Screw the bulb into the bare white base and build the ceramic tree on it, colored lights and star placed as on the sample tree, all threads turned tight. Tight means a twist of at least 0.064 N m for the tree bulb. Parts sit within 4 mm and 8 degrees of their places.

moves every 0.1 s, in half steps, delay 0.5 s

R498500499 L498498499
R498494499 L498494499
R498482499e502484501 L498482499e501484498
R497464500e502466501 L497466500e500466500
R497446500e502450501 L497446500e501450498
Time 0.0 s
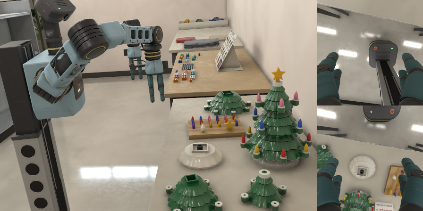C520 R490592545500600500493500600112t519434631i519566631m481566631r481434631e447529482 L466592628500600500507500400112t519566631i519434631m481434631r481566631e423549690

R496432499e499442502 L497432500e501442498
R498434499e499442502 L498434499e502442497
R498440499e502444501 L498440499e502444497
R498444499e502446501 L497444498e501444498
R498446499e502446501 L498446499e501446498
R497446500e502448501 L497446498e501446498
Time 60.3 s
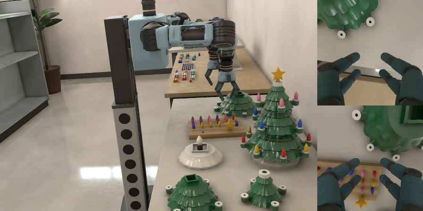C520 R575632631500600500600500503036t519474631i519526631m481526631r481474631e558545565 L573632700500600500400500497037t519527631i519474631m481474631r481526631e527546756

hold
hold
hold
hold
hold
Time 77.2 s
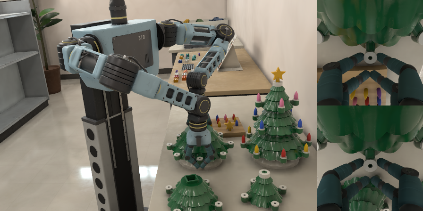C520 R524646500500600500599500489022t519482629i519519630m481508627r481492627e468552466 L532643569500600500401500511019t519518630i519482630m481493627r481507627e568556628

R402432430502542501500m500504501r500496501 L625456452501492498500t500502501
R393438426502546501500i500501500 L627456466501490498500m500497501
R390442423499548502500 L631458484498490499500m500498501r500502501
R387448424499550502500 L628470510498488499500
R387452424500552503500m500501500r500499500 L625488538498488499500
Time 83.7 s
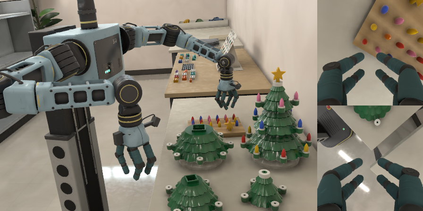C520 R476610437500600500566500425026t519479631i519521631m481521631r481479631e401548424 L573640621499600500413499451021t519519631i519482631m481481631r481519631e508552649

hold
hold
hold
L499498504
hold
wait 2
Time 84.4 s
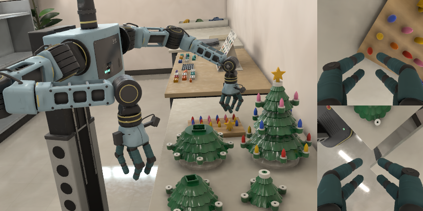C520 R476610437500600500566500425026t519479631i519521631m481521631r481479631e400548424 L577643620500600500413500451021t519519631i519482631m481481631r481519631e512554644

hold
L496506502
L495514504
L495528504
L496540502
L497540500
L499532502
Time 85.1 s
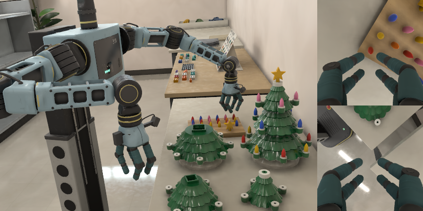C520 R476610437500600500566500425026t519479631i519521631m481521631r481479631e400548424 L577643620500600500413500451021t519519631i519482631m481481631r481519631e512554644

L499520502
L499508502500500500500
L497502500
L497500500
hold
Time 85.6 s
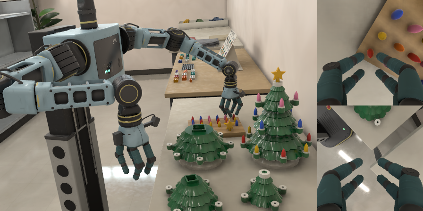C520 R476610437500600500566500425026t519479631i519521631m481521631r481479631e400548424 L576649621500600500413500451021t519519631i519482631m481481631r481519631e513557642

hold
Lt500495500i500504500m500505500r500495500
L498498499500502500500
Lt500495500i500504500m500505500r500495500
L498498499500500500500t500495500i500504500m500505500r500495500
Li500504500
L499496502500500500500t500498499i500503499m500503499r500497499
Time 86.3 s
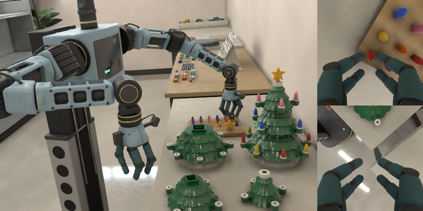C520 R476610437500600500566500425026t519479631i519521631m481521631r481479631e400548424 L576651621500600500413500451021t519519631i519482631m481481631r481519631e513558641

L499488502t500495498i500508497m500507497r500493497
L499478502t500492496i500514494m500512494r500488494
L497466500500498500500t500491496i500514494m500512494r500488494
L498460499t500490496i500515494m500510496
L498466499m500509496
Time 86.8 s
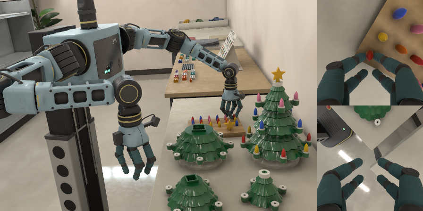C520 R476610437500600500566500425026t519479631i519521631m481521631r481479631e400548424 L576651620500600500413500452011t519513632i519486631m481488631r481512631e513558641

L497480500500500500500t500491497e500486503
hold
hold
hold
hold
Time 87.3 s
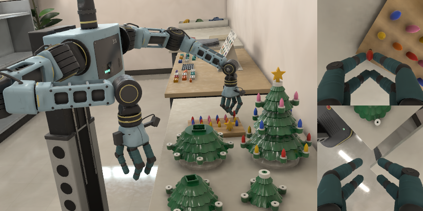C520 R476610437500600500566500425026t519479631i519521631m481521631r481479631e400548424 L576646620500600500413500451008t519511630i519487631m481494629r481506628e512556643

L489476489t500492497i500513495m500507497r500493497
L477454475t500494497i500510496m500504498r500496498
L454434452t500495498i500509497m500502499r500497499
L432428431t500496499i500507498m500501500r500498500
L414438412500498500500t500496499i500506498m500501500r500499500
L405454400t500497499m500501500r500499500
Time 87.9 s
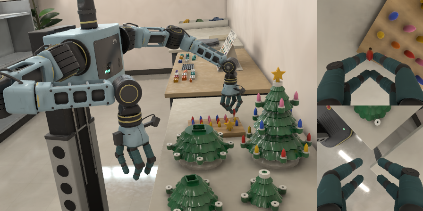C520 R476610437500600500566500425026t519479631i519521631m481521631r481479631e401548424 L576645620500600500413500451008t519511631i519487631m481494629r481506628e512554644

L397470394i500506498m500501500r500499500
L395480390i500505498m500499500r500501500
L394486389e515496484
L394490389499498502500t500497499e523494477
L394496389
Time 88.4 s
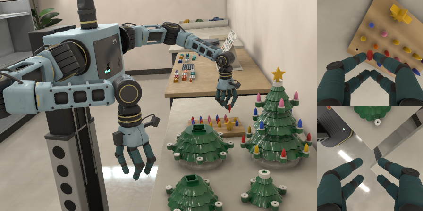C520 R476610437500600500566500425026t519479631i519521631m481521631r481479631e401548424 L568634611501600500413501451009t519512631i519486631m481493629r481507629e508550649

L394502391
L404510402
L418520420
L443522443t500498499
L463520466
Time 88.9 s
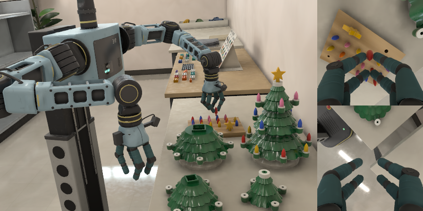C520 R476610437500600500566500425026t519479631i519521631m481521631r481479631e401548424 L548629589501600501413501450010t519512631i519486631m481492630r481508629e508548649

L482514484
hold
L496502499
hold
hold
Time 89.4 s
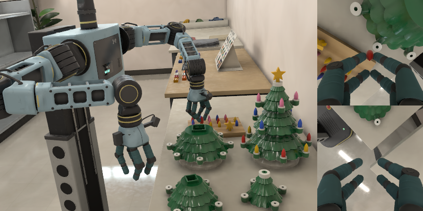C520 R476610437500600500566500425026t519479631i519521631m481521631r481479631e401548424 L531632570501600501414501450010t519512631i519486631m481492629r481508629e515550640

hold
L498506503t500494498i500508497m500504498r500496498
L498514503t500491496i500513494m500509496r500491496
L498522503t500490496i500515494m500510496r500490496
L498524503m500509496
L498524503
L499522502
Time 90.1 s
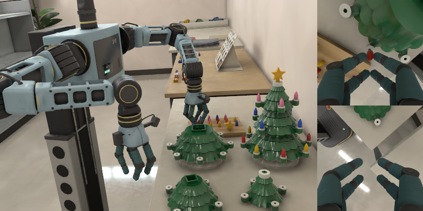C520 R476610437500600500566500425026t519479631i519521631m481521631r481479631e401548424 L529634568500600500414500450010t519513631i519486631m481492629r481508629e516551638

hold
L499508502
hold
hold
hold
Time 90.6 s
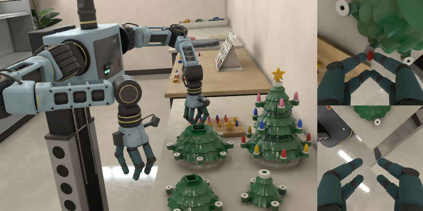C520 R476610437500600500566500425026t519479631i519521631m481521631r481479631e401548424 L528638568500600500414500450008t519512630i519487631m481494629r481506629e516553638

hold
Lt500493498i500511496m500507497r500494497
Lt500498499i500504499m500502499r500498499
Lt500501500i500499500m500499500r500501500
L499498502t500503500i500497500m500497500r500503500
L499492502t500505500i500495500m500495500r500505500
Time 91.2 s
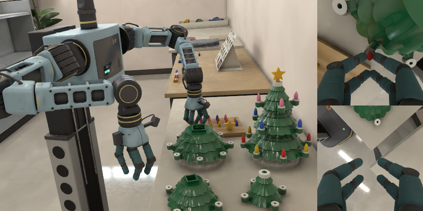C520 R476610437500600500566500425026t519479631i519521631m481521631r481479631e401548424 L528639568500600500414500450010t519513631i519486631m481493629r481507629e516554638

L499482502t500506500i500494500m500492501r500509501
L498462506t500504500i500497500m500491501r500509501
L496446515m500493501r500507501
L497446540m500495501r500504501
L497458570
L496480600r500502501
L496498620
L493514631
L494524634502502501500
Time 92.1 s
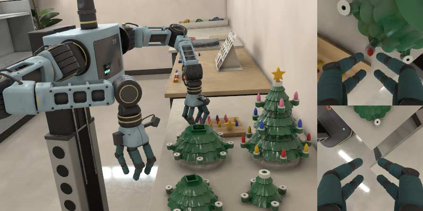C520 R476610437500600500566500425026t519479631i519521631m481521631r481479631e401548424 L528635569500600500414500450022t519519631i519481631m481484630r481516630e516552639

L494530634
L492534632
L493538628
L494544624
L495544602
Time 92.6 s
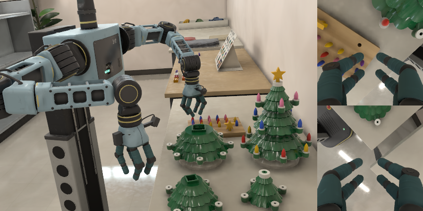C520 R476610437500600500566500425026t519479631i519521631m481521631r481479631e400548424 L528630587500600500414500450022t519519631i519481631m481481631r481519631e502549655

L494540576
L496528545501502498500
L497514523
hold
L498500503500500500500
